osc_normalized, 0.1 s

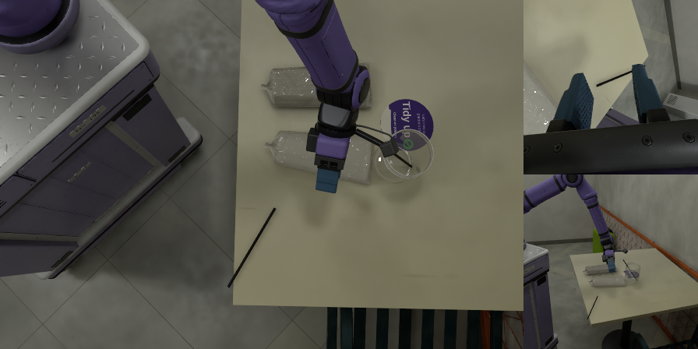R 420 -693 149, -56 -51 -65, -62 -26 74, 44. Camera 232 -694 1050, 11 10 -99, 72 -69 1

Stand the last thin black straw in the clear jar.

[-0.082, 0.010, -0.050, -0.125, -0.097, -0.207, 0.07]
